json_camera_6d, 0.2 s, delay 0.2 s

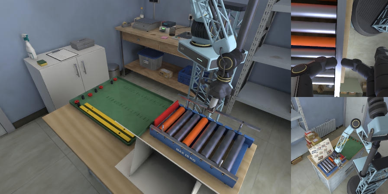R 362 64 882, 0 80 60, 65 -46 61, 8, tips 0 -18 159, 30 102 174, 0 14 160, -30 95 176. Base. Camera 715, 0 -80 -60
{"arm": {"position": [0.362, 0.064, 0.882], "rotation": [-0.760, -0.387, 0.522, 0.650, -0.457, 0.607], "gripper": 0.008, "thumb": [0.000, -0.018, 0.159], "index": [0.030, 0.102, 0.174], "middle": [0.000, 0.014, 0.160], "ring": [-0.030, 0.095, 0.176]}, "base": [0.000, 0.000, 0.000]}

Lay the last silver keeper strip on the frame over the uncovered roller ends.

{"arm": {"position": [0.361, 0.069, 0.886], "rotation": [-0.760, -0.387, 0.522, 0.650, -0.458, 0.607], "gripper": 0.000, "thumb": [0.000, -0.008, 0.153], "index": [0.030, 0.108, 0.170], "middle": [0.000, -0.001, 0.152], "ring": [-0.030, 0.095, 0.175]}, "base": [0.000, 0.000, 0.000]}
